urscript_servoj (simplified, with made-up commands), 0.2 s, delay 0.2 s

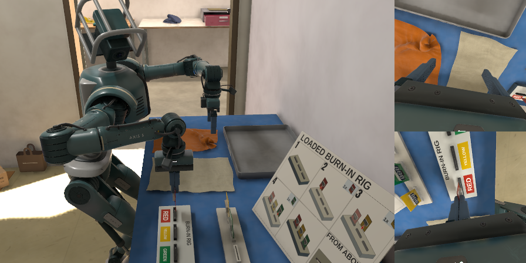R joints 71 111 -65 127 99 -92 108, 256 -451 128, 0 -1 -100, -100 0 0, 0. L joints 97 4 -82 86 -84 99 -97, 411 -63 166, 0 0 -100, 0 -100 0, 110. Torso joints 291. Base. Camera 256 -1368 742, 7 90 -42, 100 -7 0
right: servoj([1.2394, 1.9315, -1.1341, 2.2234, 1.7319, -1.5993, 1.8869])
right: rq_move(255)
left: servoj([1.6901, 0.0622, -1.4327, 1.5017, -1.4599, 1.7233, -1.6853])
left: rq_move(0)
set_torso([0.291])
set_base([0.000, 0.000, 0.0000])

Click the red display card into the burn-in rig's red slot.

right: servoj([1.2379, 1.9524, -1.1462, 2.2347, 1.7357, -1.5852, 1.8765])
right: rq_move(254)
